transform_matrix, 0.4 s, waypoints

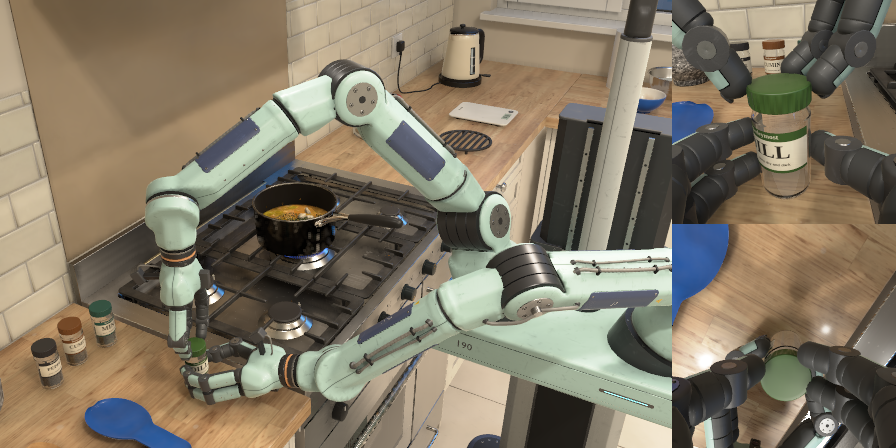R 528 -595 101, 1 0 -100, -90 -43 0, 29, tips 0 -26 176, 15 20 176, -15 30 178. L 521 -582 38, 20 -96 -21, -98 -20 0, 35, tips 0 29 176, 15 -29 178, -15 -29 178. Camera 1282 135 911, -76 -43 -49, -49 87 0
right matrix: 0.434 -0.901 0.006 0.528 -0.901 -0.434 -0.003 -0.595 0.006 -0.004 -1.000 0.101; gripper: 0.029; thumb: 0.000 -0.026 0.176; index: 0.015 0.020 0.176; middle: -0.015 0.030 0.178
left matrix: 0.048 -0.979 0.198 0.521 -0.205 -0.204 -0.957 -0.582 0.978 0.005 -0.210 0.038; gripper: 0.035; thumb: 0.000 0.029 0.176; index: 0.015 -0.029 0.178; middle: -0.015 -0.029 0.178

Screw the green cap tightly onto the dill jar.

right matrix: 0.210 -0.978 0.001 0.526 -0.978 -0.210 -0.008 -0.596 0.008 0.001 -1.000 0.099; gripper: 0.009; thumb: 0.000 -0.001 0.166; index: 0.015 0.007 0.172; middle: -0.015 0.002 0.167
left matrix: 0.048 -0.978 0.205 0.522 -0.205 -0.210 -0.956 -0.582 0.978 0.004 -0.210 0.037; gripper: 0.021; thumb: 0.000 0.002 0.166; index: 0.015 -0.006 0.170; middle: -0.015 -0.006 0.170
